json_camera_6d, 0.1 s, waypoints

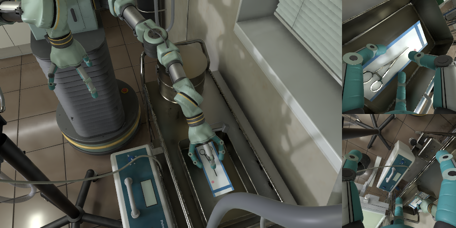R -290 -105 818, 0 59 81, 96 -24 17, 142, tips 0 -82 147, 71 41 147, -71 41 147. L 139 167 902, 35 91 23, 7 22 -97, 56, tips 0 29 144, 38 -13 146, -37 -13 146. Camera 1612, 0 -59 -80
{"right": {"position": [-0.290, -0.105, 0.818], "rotation": [-0.293, -0.770, 0.567, 0.956, -0.236, 0.173], "gripper": 0.142, "thumb": [0.000, -0.082, 0.147], "index": [0.071, 0.041, 0.147], "middle": [-0.071, 0.041, 0.147]}, "left": {"position": [0.139, 0.167, 0.902], "rotation": [0.935, -0.354, -0.010, 0.072, 0.217, -0.973], "gripper": 0.056, "thumb": [0.000, 0.029, 0.144], "index": [0.038, -0.013, 0.146], "middle": [-0.037, -0.013, 0.146]}}

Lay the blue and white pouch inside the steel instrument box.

{"right": {"position": [-0.290, -0.105, 0.819], "rotation": [-0.293, -0.769, 0.568, 0.956, -0.237, 0.172], "gripper": 0.142, "thumb": [0.000, -0.082, 0.147], "index": [0.071, 0.041, 0.147], "middle": [-0.071, 0.041, 0.147]}, "left": {"position": [0.139, 0.175, 0.913], "rotation": [0.935, -0.355, -0.010, 0.072, 0.217, -0.973], "gripper": 0.041, "thumb": [0.000, 0.028, 0.143], "index": [0.018, -0.010, 0.141], "middle": [-0.017, -0.010, 0.142]}}
